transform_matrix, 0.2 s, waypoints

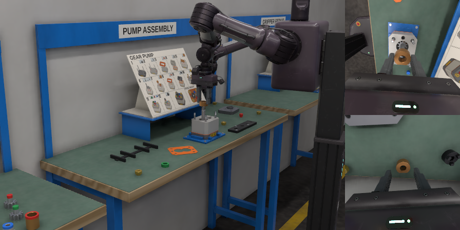R 628 -380 904, 17 0 -98, 2 100 0, 52. L 429 93 1025, 1 0 -100, 98 -18 1, 38. Base. Camera -281 1793 1444, 44 -86 -26, -89 -46 1
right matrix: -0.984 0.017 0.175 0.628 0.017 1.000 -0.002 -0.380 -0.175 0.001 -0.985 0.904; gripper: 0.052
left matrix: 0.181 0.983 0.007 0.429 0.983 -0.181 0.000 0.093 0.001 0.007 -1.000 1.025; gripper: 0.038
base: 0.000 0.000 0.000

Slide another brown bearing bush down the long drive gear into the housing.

right matrix: -0.985 0.002 0.172 0.629 0.002 1.000 0.001 -0.379 -0.172 0.002 -0.985 0.904
left matrix: 0.189 0.982 0.002 0.429 0.982 -0.189 0.007 0.093 0.007 0.000 -1.000 1.009; gripper: 0.022
